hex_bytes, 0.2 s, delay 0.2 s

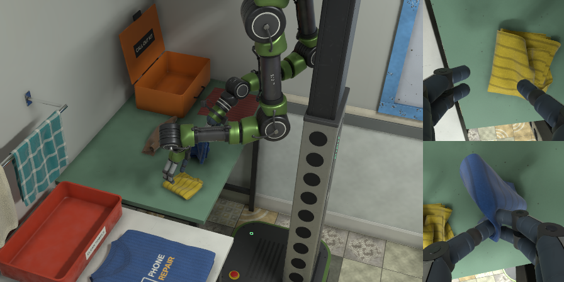R -11 1282 1721, -36 93 6, 54 16 83, 0, tips 0 -6 142, 12 10 145, -12 11 146. L -118 1298 1509, -14 99 5, 57 4 82, 54, tips 0 36 145, 12 -35 147, -12 -35 146. Base. Camera 1401, 1 60 80, 100 -1 0

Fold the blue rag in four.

8308A286887875B842FFF800800800800800800800800800800800800800800800914800800800800800800800800800800800800
